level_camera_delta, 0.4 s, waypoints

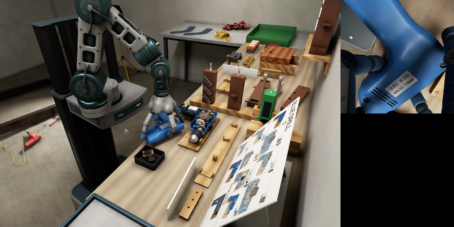R -47 581 771, -1 100 -3, 58 -2 -82, 64, tips 0 -40 156, 98 0 156, 0 43 158, -98 0 156. Base. Camera 624, -2 55 83, 100 3 0

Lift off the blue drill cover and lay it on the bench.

R501520499500500500485t500541479i500500499m500440457r501500500 B500500500
